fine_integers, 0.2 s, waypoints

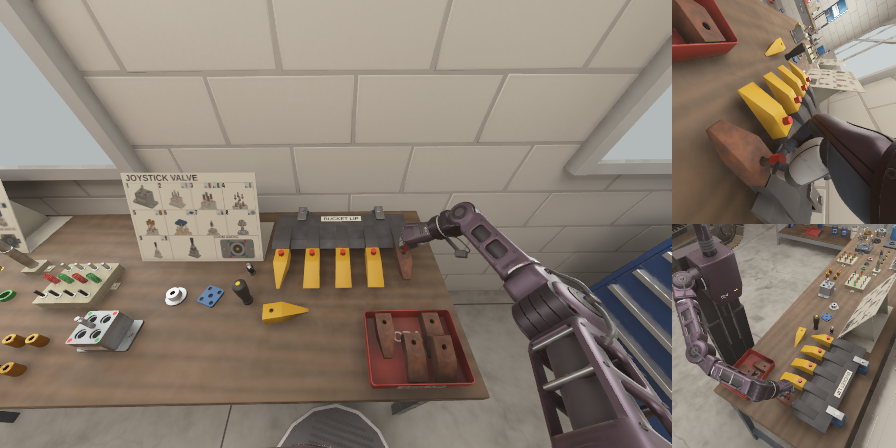R 609 -86 104, 33 9 -94, -26 97 0, 3, tips 14 29 104, 13 51 105, 6 38 53, -8 35 47, -18 35 43. Base. Camera 132 17 651, 68 17 -71, 25 -97 0
60915,-8646,10372,-3591,27711,655,260,1444,2944,10404,1292,5144,10540,575,3783,5279,-804,3512,4720,-1820,3452,4277,0,0,0

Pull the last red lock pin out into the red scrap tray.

60734,-8604,10929,-3613,27724,650,0,2041,7181,7425,2392,844,7140,573,3787,5273,-906,3602,4639,-1796,3467,4251,1,-1,-1
